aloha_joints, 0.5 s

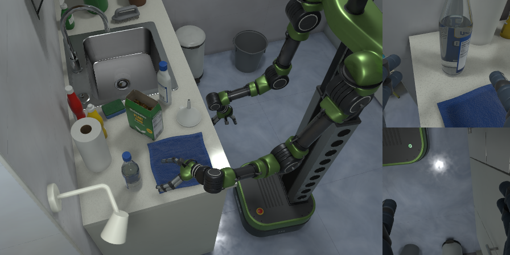R joints 0 -1 76 0 -115 0, 363 -221 804, 0 0 -100, 100 0 0, 126, tips 0 -75 146, 12 74 147, -12 74 147. L joints 13 21 86 63 -77 35, 763 225 1163, 90 -20 -39, -25 -96 -9, 113, tips 0 66 146, 12 -65 147, -12 -65 147. Torso joints 789. Camera 793 910 2462, -12 -56 -82, -98 19 1
[0.229, 0.372, 1.494, 1.101, -1.347, 0.615, 0.90, 0.000, 0.066, 0.146, 0.012, -0.065, 0.147, -0.012, -0.065, 0.147, -0.001, -0.015, 1.318, 0.000, -2.001, 0.000, 1.00, 0.000, -0.075, 0.146, 0.012, 0.074, 0.147, -0.012, 0.074, 0.147, 0.789]

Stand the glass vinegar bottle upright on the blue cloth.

[0.141, 0.404, 1.411, 1.147, -1.146, 0.642, 0.90, 0.000, 0.066, 0.146, 0.012, -0.065, 0.147, -0.012, -0.065, 0.147, -0.001, -0.016, 1.319, 0.000, -2.001, 0.000, 1.00, 0.000, -0.075, 0.146, 0.012, 0.074, 0.147, -0.012, 0.074, 0.147, 0.789]
